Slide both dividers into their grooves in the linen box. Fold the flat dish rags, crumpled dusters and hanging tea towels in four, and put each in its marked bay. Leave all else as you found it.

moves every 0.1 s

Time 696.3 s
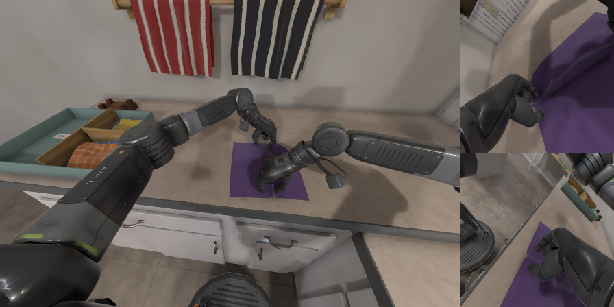C544 R531608317501600501400501504020t515522624i515570625m506544572r490541565l478540558e620552277 L534608371501599511400501506019t515477624i515429625m507457574r490459565l479461559e451565322 E508542

R499503499t500493501i499508501 L498503499l500500501
Rt500504500i500499500m500499501r500499501l501499501 Lt500500501i500499501
Rt501513498i501489498m500499499r500500499l501499500 Lt501490499i501509499m500500499r500500499l500500499
R499502499t501522495i502481495m500500497r500500497l501500498 Lt502481496i502517496m500500497r500500497l501500497
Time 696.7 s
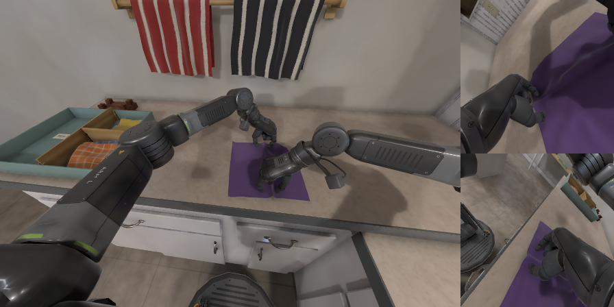C544 R531608317501600501400501504014t515527623i516567624m506544573r490541565l479539558e620552277 L534608371501599511400501506017t514476624i515430625m507457573r490459565l478461559e451565322 E508542

Rt502522494i503479494m500500497 Lt503476494i503522494
R499501499m500500497r500500497l501500497 Lt502481495i502516495m500500497r500500497l501499497
R499501499t501508498i501493499m500500497r500500497l500500498 Lt501488497i501510498m500500497r500500497l501500497
Rt500504500i500496500m500500497l500500498 L499501499t500495499i500505499m500500497
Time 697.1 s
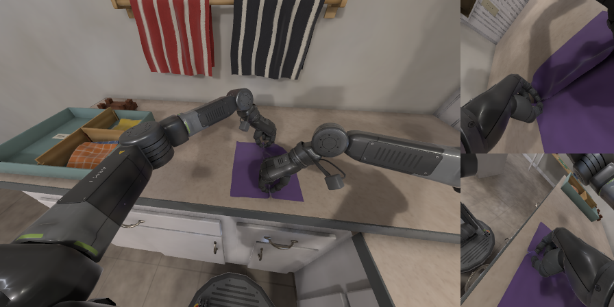C544 R531608317501600501400501504000t516540620i517555621m506544569r490541562l479540555e619553277 L534608371501599510400500506000t516459620i517445622m507457570r490459562l479460556e450565321 E508542

R499502498t500502500i500498500m500500497r500500497l500500498 L499502499t500498500i500502500m500500497r500500497l500500498
R500502499t500500501i499500501m500500497l500501498 Lt500500501i500500501m500500497l500500498
Rt500499501i499501501m500500497r500501497l500501498 L499503500t500502501i500498501m500500497r500499497l500500498
R500503499t500497502i499503502 Lt499503502i499497502m500500497l500499498
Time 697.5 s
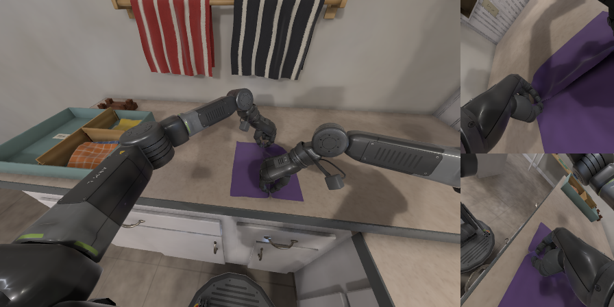C544 R531608317501600501400501504000t516540622i516556623m506544565r490541558l478541553e620553277 L534608371501599511400501506000t516460622i517445623m507456566r490459558l479460553e451565322 E508542

Rt500496502 Li499496502m500499499l500499500
Ri499504502m500500501r500501501l500500501 L498504500t499504502i499496502m500499501r500499501
R500503500t500494502i499506502m500500502r500500503l500500502 Lt499506502i499494502m500501503r500500503l500500502
Rt500491502i499508502m500500507r500499504l500499503 L498504500t500509502i499492502m499501507r500501504l500501505
R500502500t500491502i499509502m500501505r500498507l501498506 Lt500510502m499500504r500501507l500501504
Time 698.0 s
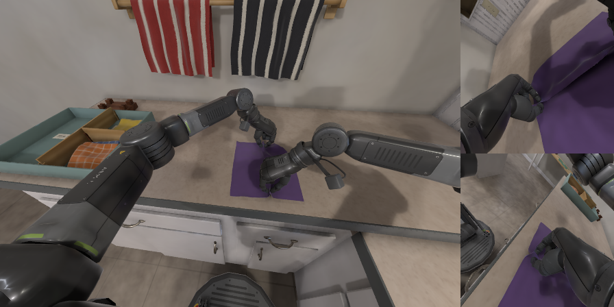C544 R531608318500600501400500504000t516537623i516557624m507544567r490541560l478541554e620553277 L534608371501599511400501506000t515462623i516442624m507457568r490459560l478460554e451565322 E508542

Rt499490502i498509502m500500505 Lt500510502i499492502m500500503
Rt499491502i498509502r500500504 Lt500509502i499492502m500500502l500500502
R499503499t500500501i500502501m500499503 L498504500t500501501i499498501m500500504l501500502
Rt501506499i501496499m500500501r500501499l500500499 Lt500495499i500503499m500500502r500500499l501500501
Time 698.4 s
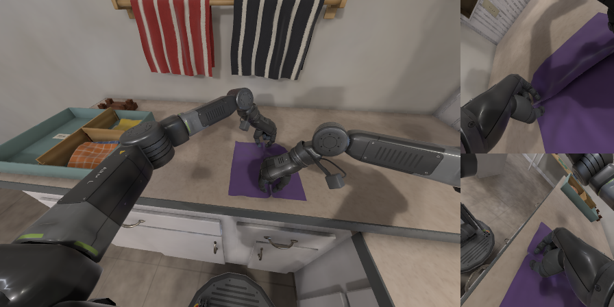C544 R531608318501600501400501504006t515531624i516562625m507543573r490540566l479539559e620553277 L534608371501599511400501506005t515468624i516438625m506457573r490459566l479461559e451565322 E508542

R499503499t501512497i501490497m500500497r500500497l500500497 L498504500t501490497i501509497m500500498r500500497l501500498
R499502499t501512497i501490497l501500497 Lt501490497
Rt501513496i502488496r500500497 L499503499t502487496i502511496m500500497r500500497
R500501499t501514495i502487495m500500497r500500497l501501498 Lt502486495i502512495m500500497r500500497l500500498
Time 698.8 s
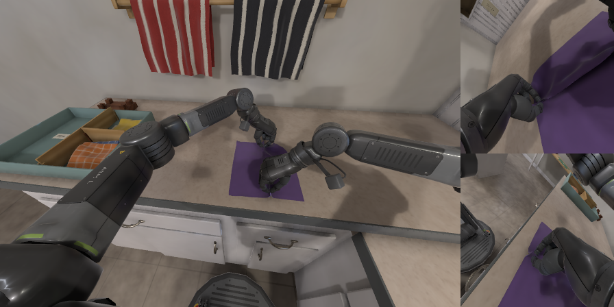C544 R531608317501600501400501504000t515540622i517555623m507544569r490540562l479539556e619553277 L534608371501599511400500506000t516460622i517445623m506457570r490459562l479461556e451565321 E508542

R499502499m500500497l500501498 Li502512495m500500497l500500498
Rt502515494i502486494m500500497r500500497l500500498 Lm500500497r500500497l500499498
Rm500500497r500500497l500500498 L498503499t501487495i502513495m500500497r500500497l501499498
Ri503486494m500500497l500501498 Lm500500497l500499498
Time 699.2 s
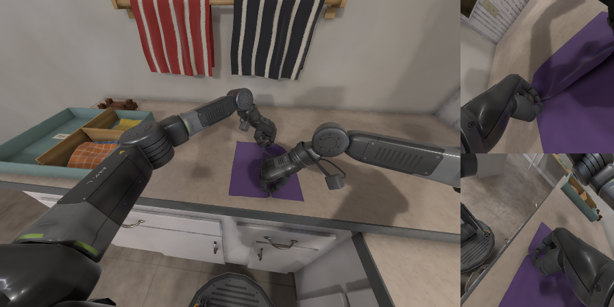C544 R531608317501600501400501504000t515540622i516555623m507544566r490540559l479539553e620553277 L534608371501599511400501506000t515459622i516444623m507457566r490459559l479460554e451565322 E508542

Rm500500497r500501498l500501498 Lt502487495m500500497r500499497l500499498
Rm500501498r500501498 Lt502486495m500499498l500499498
R500503499i502485494l500501499 Lm500499498
Rm500501499r499501499l500501499 Li503514495r499499499l500499499
Rr499501499 Lm500499499
R500502498t501516494 Lt502486494r499499499
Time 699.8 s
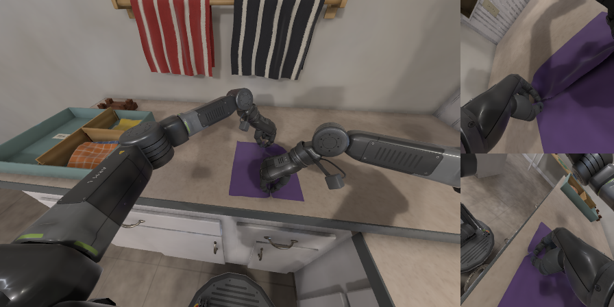C544 R531608318500600501400500504000t516540623i519554624m507545563r490542557l478541551e620553277 L534608371501599511400501506000t516459622i518445624m507455563r490458556l478458551e451565322 E508542

Rr500501499 L499504499t501485494i501515494r500499499
R500503498
Ri501485493r500501499
Li503515494
Lt502484494
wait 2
R499497499 L498498499i502516493
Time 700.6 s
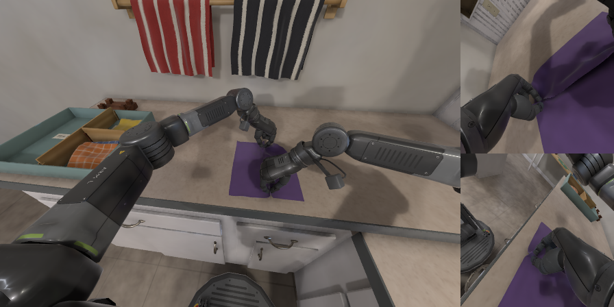C544 R531608317500600501400500504000t516540623i518554624m507545563r490543556l478541551e620553277 L534608371501599511400501506000t516459623i517444624m507455563r490457556l478458551e451565322 E508542

R499491499499500500500 L498492499
R499480499499501500500 L499481499500501501500
R499471498 L500471498t501490496i501510496
R498466497500501500500 L500466497t500495499i500505499
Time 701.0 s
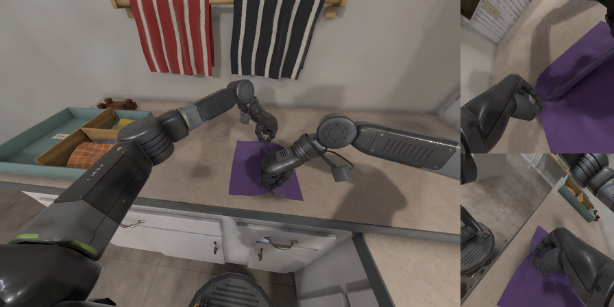C544 R531602317501600500400501505000t516541623i518554624m507545563r490543556l478541551e620550276 L534602371500599510400500507000t516459623i517444624m507455563r490457556l478458551e451562321 E508542

R498466497500501500500 L500466497
R497466497499502500500e498483499 L500466497i501506498e504490499
R497467498499502500500e498482499 L500467497500501501500t501494498i501507498e506480499
R496467497500502500500 L500467497e508477499
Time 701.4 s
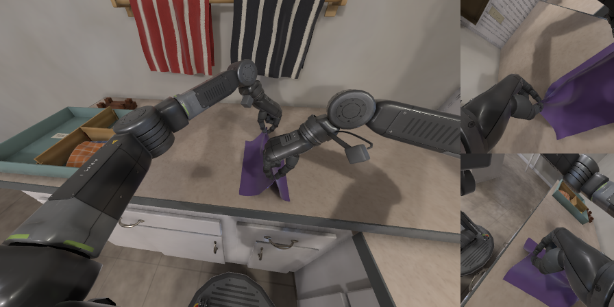C544 R531587316500600499400500507000t516540623i518554624m507545563r490543556l478541551e619544275 L535588370500599511400499508000t515459623i516444625m507455563r490457556l478458551e453556321 E508542

R496466496500502500500 L501465496500502500500e508476498
R496467495500503500500 L501467494499503500500t501493498e510483497
R495468496500503500500 L501468494500504500500e510482497
R496474496500503500500 L501473495500503500500
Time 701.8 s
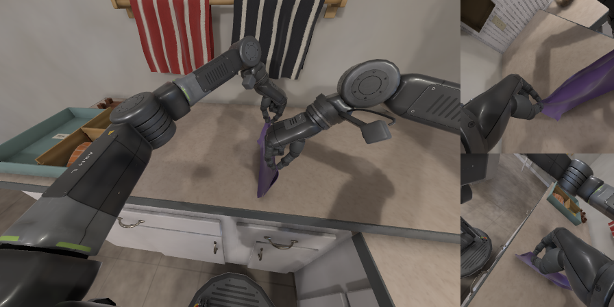C544 R529575315500600500401500511000t516540623i518554624m507545563r490543556l478541551e618538274 L536575368500599510401499512000t515459624i516444625m507455563r490457556l478458551e456548321 E508542

R496481496 L500481496500502500500
L500490497i501508498
R498495499
Li501508497
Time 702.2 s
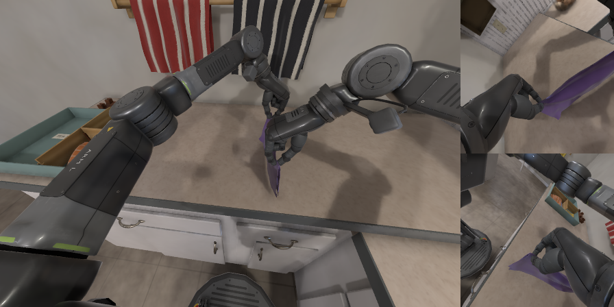C544 R529572314500600499401500512000t516540623i518554624m507545563r490543556l478541551e618536274 L536572368500599510401499513000t515460624i516445625m507455563r490457556l478458551e457545320 E508542

Lt501491497
hold
hold
hold
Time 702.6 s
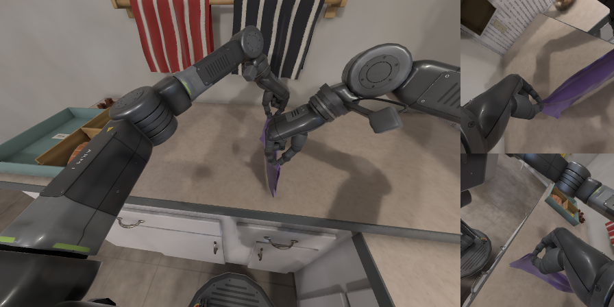C544 R529572314500600499401500512000t516540623i518554624m507545563r490543556l478541551e618536274 L536572368500599510401499513000t515459624i516444625m507455563r490457556l478458551e457545320 E508542

hold
hold
hold
hold
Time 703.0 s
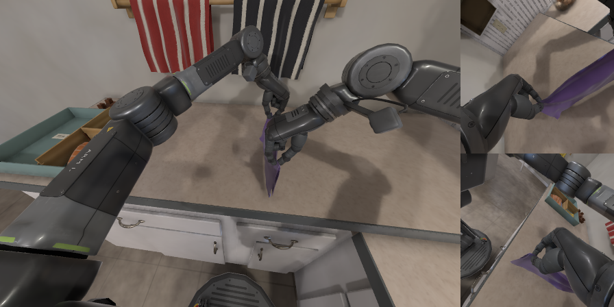C544 R529572314500600499401500512000t516540623i518554624m507545563r490543556l478541551e618536274 L536572368500599510401499513000t515459624i516444625m507455563r490457556l478458551e457545320 E508542

hold
hold
hold
hold
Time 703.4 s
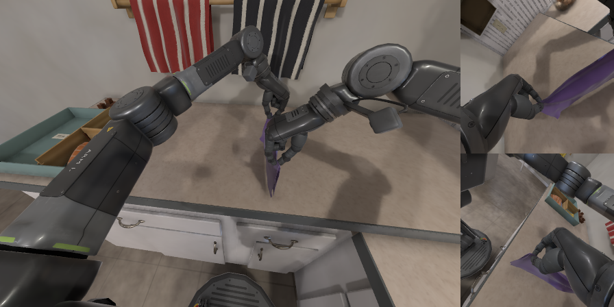C544 R529572314500600499401500512000t516540623i518554624m507545563r490543556l478541551e618536274 L536572368500599510401499513000t515459624i516444625m507455563r490457556l478458551e457545320 E508542

hold
hold
hold
hold
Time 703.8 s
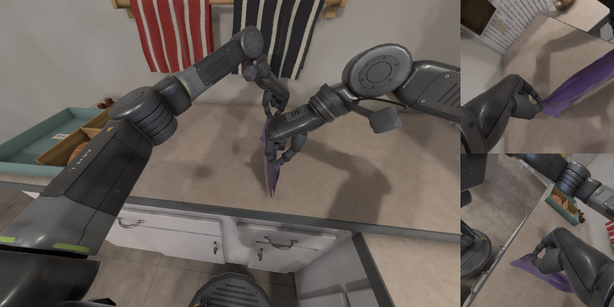C544 R529572314500600499401500512000t516540623i518554624m507545563r490543556l478541551e618536274 L536572368500599510401499513000t515459624i516444625m507455563r490457556l478458551e457545320 E508542

hold
hold
hold
hold
hold
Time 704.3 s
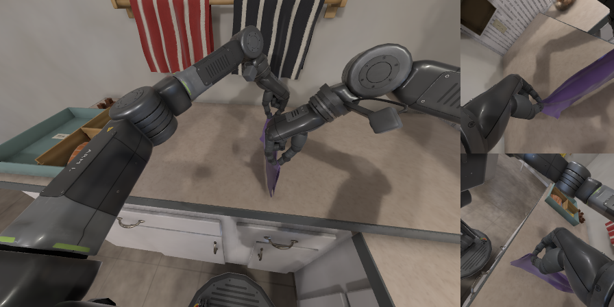C544 R529572314500600499401500512000t516540623i518554624m507545563r490543556l478541551e618536274 L536572368500599510401499513000t515459624i516444625m507455563r490457556l478458551e457545320 E508542

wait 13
R498505499 L497504499500500499500
R496511498 L496509499
R493517499501501499500 L492515500499500499500
R489519500 L489517501499500499500
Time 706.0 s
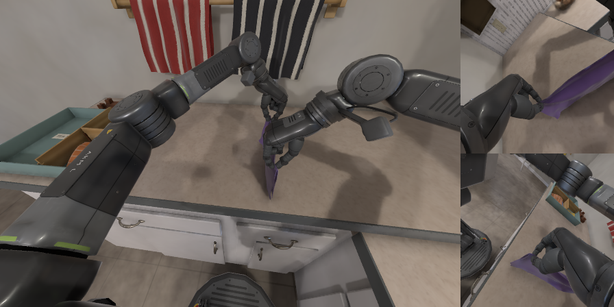C544 R528576314500600500401500512000t516540623i518554624m507545563r490543556l478541551e618537275 L535575368501600510401500513000t515459624i516444625m507455563r490457556l478458551e455548321 E508542

R482518501 L481518502
R475517501 L475517502
R471515502500500499500e481497519 L470514502500500498500
R470513503500500498500 L470513502499500497500
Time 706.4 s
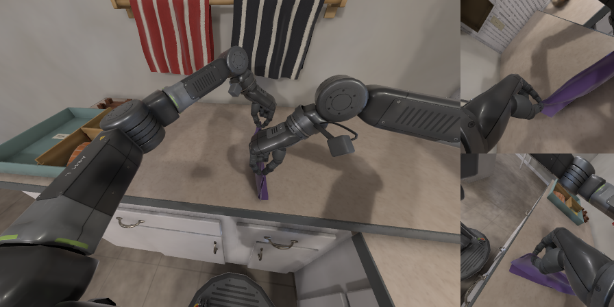C544 R521582315501600500401501513000t516540623i518554624m507545563r490543556l478541551e613538280 L528582369501600509401500513000t515459624i516444625m507455563r490457556l478458551e446553322 E508542

R470512503500500497500 L470512503499500496500
R470512503500500496500 L470513503499500496500
R470512503500500495500 L470512503499500495500
R470512502499500494500e466491520 L470512502499500494500e471514496
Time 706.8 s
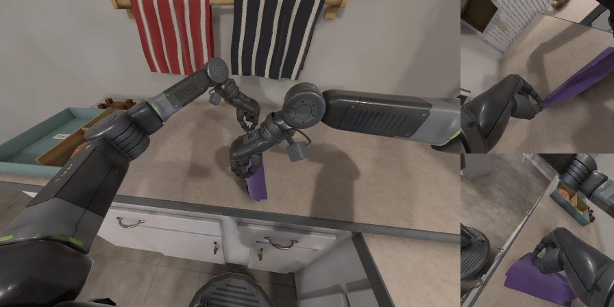C544 R509588317507600499401507513000t516540623i518554624m507545563r490543556l478541551e603537289 L516588370508599508401507512000t515459624i516444625m507455563r490457556l478458551e435560321 E508542

R470513502499500492500 L471513503499500492500
R471513502499500491500 L471514503499500491500
R472515502500500490500 L471514502499500490500
R473516503500500490500 L472516502499500490500
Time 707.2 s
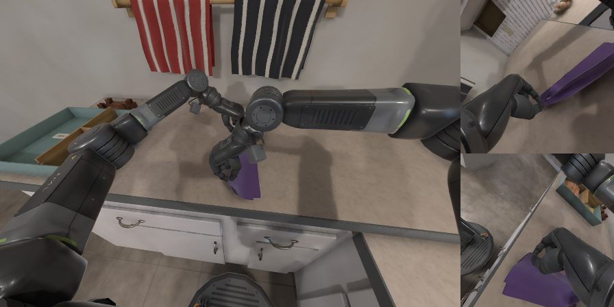C544 R499593318518598497402518512000t516540623i518554624m507545563r490543556l478541551e588533296 L505593372519598507402518512000t515459624i516444625m507455563r490457556l478458551e424566318 E508542

R474518502499500489500 L474518502498500489500
R475519502499500488500 L475519503498500488500
R477519502499500488500e453499510 L477519503498500488500
R479517502499500489500 L479518502499500489500
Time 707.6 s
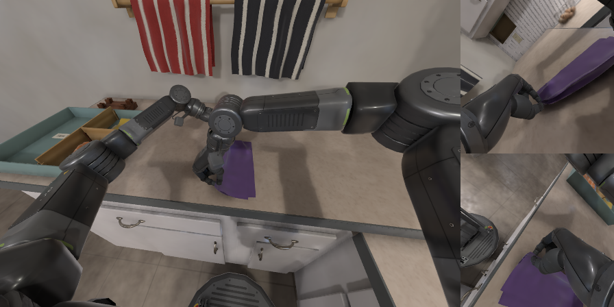C544 R489601319533594496407534512000t516540623i518554624m507545563r490543556l478541551e570533301 L496600373534594504407534512000t515459624i516444625m507455563r490457556l478458551e416576313 E508542

R483514501499500491500 L483514501499500491500
R488511500499500494500e474510505 L488511500499500493500
R494505499500500497500e487508503 L494505500
R499501499 L499502499
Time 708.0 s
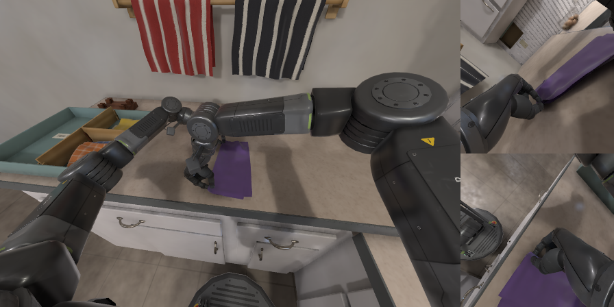C544 R484606319542590494410543511000t516540623i518554624m507545563r490543556l478541551e560535303 L491605374543590503410543511000t515459624i516444625m507455563r490457556l478458551e414581311 E508542

hold
hold
hold
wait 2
R502499499 L502498499
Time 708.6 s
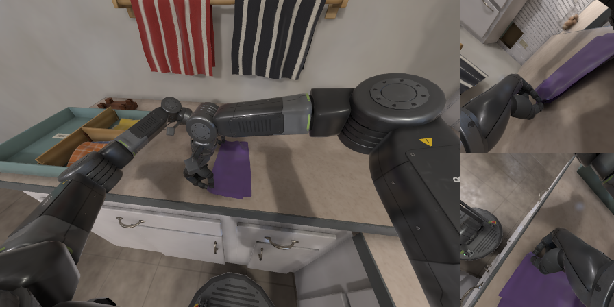C544 R484606320542590495410543511000t516540623i518554624m507545563r490543556l478541551e560535303 L491605374543590503410543511000t515459624i516444625m507455563r490457556l478458551e414581311 E508542

L503498498
hold
hold
hold
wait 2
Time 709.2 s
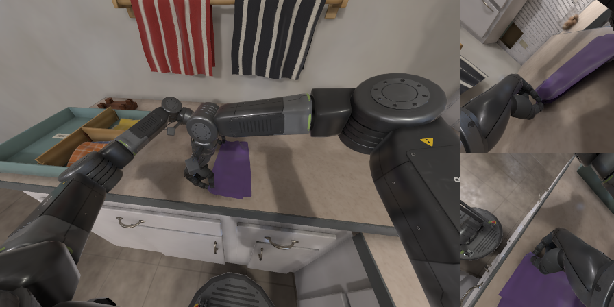C544 R484606320542590495410543511000t516540623i518554624m507545563r490543556l478541551e560535303 L491605374543590503410543511000t515459624i516444625m507455563r490457556l478458551e414581311 E508542

L501499499t500493498
Lt500494498i501507498
Ri501485494e500507502 Li501506498r500500501
Rt501513495i501488495 Lt501496499i501505499m500500502l501501501
Rt501512496i501489496e501511503 Lt500500499i500502500m500502504r500501502l501503503
Rt501509497i501491497m500500502r500500501l500500501 L501498499501500500500t500506500i500496500m500501506r500502505l501502507
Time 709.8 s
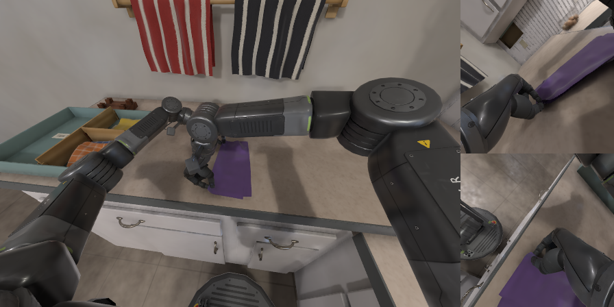C544 R484605320542590495410543511000t515540623i517554624m507545563r490543556l478541551e561537304 L491605374543590503410543511000t515460624i516445625m507455565r490458557l479459552e414581311 E508542

Rt501502499i500498499r500499504l500500503e501512503 Lt500507500i499495500m500501508r500502508l501502507
Rt500495501i499505501m499499506r500498508l501498507 Lt500507501i499494500r500501507l500501505
Rt500493501i499506501m499499509r500499505l500498505 Lt500503501i499497501m499500505l500500502
Rt500493502i499507502l500499503 Li500499500r500500502l500500501
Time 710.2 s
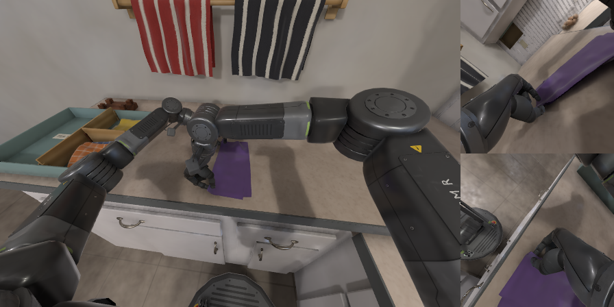C544 R484606320542590495410543511000t515537624i516558625m506544568r490541562l479540557e561541304 L491606374543590504410543512004t515467624i515439625m507456573r490460565l479461559e414582311 E508542

Rt500496501i499503501m500500505r500500502l500500502 L500498498t500501500i500499500
R501498498t500496500i499503500m500500502 Lt500502500i500498500m500500501
Rt500500499i500499500m500500502 Lt500501500i500499500
Rt500496500i500504500r500500502l501500501 L501498499t500504500i499496500
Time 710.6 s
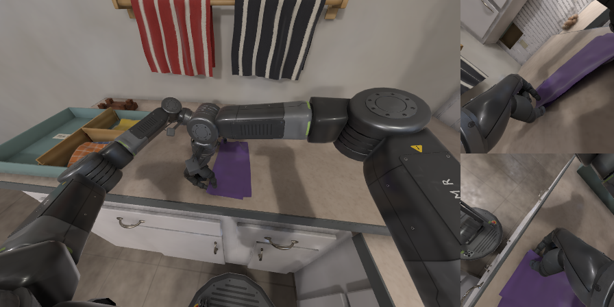C544 R484606320542590495410543511006t515531624i515562625m506544574r490541564l478540558e561540304 L491605374543590504410543511006t515468625i516438626m506456574r490460566l479461559e413582311 E508542

R500498499t500499500i500501500 L500498499t500501500i500499500
R500497499t500494500i499507500 L500497499t500506500i499494500
R500496499t500499500i499501500r500499501e500505501 L500497499t500501500i500499500
R500495499500500501500t500495500i499506500e501505501 L499495499500500501500t500505500i500494500
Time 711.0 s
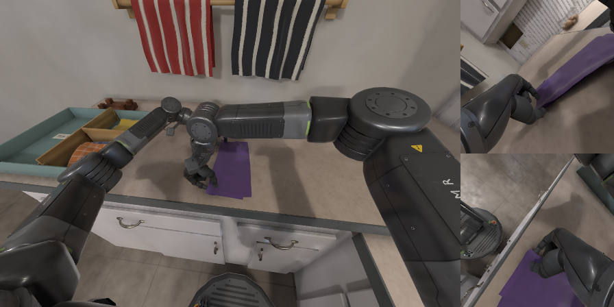C544 R484605320542590495410543511012t515528624i515566626m506544575r490541566l479539559e561541304 L491605374543590504410543511012t515472625i515435625m506456575r490460566l479461559e413581311 E508542

R499493499i500503500e500505501 L499493499500500502500i500496500
R497486499501500503500e502497499 L497486499499501504500
R495481499501500505500 L496481499499501506500e500482506
R495479500501500506500i500501500 L495479500499501506500
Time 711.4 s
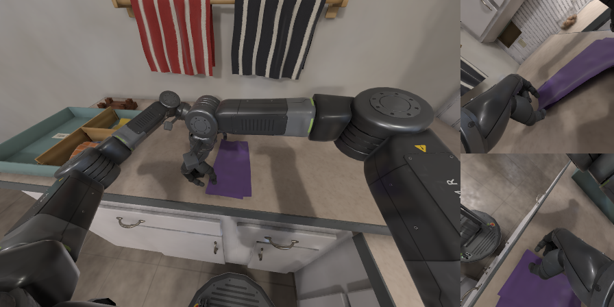C544 R483600319539592495409539512016t515525624i515569626m506544575r490540566l479539559e562540304 L489600373539592503409539512017t515475624i515431625m506456575r490460566l479461559e413577312 E508542

R496482500501500505500 L496481500499501505500
R498489499500500503500 L497489499499500504500
L499494499
R500498499500500501500
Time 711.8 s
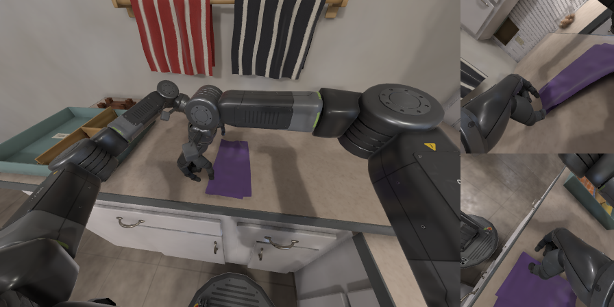C544 R481596320534594495407535512017t515525624i515569626m506544575r490540566l479539559e563539304 L488596374534594502407534512017t515475624i515431625m506456575r490460566l479461559e413573313 E508542

R501499499
hold
R502498498t501498500i500501500 L501498498t500502500i499499500
R503497498500501501500 L501497498500499501500
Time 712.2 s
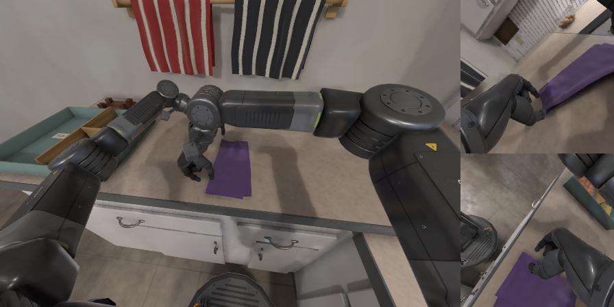C544 R481596320534594496407534512017t515524624i515569626m506544575r490540566l479539559e563539304 L488596374534594502407534512017t515476624i515431625m506456575r490460566l479461559e413573313 E508542

R505494498500503502500t500496500i500503500 L500495499499498502500t500503500i500497500
R507492499500504503500i500503500 L500492499499497504500t500503500i500497500
R509490499499506504500t500497500i500503500 L500490498498496505500i500497500
R510490499499507505500t500497500i500504500 L500489497498494506500t500504500i500496500
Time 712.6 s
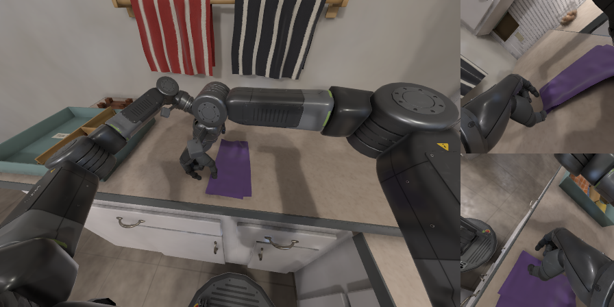C544 R483593320530595494406531516023t515521624i515572626m506544575r490540566l479539559e567538303 L487593374530595501405530508022t515479624i515428625m506456575r490460566l479461559e413570313 E508542

R512490499499508505500 L499489497498493506500i500497500
R512490499500508505500t500495500i500505500 L499489496497493506500t500505500i500495500
R512490499499509505500t500497500i499503500 L499490496497493505500t501503500i500498500
R513491499499510505500t500494500i499505500 L499491495497492505500t501506500i500495500
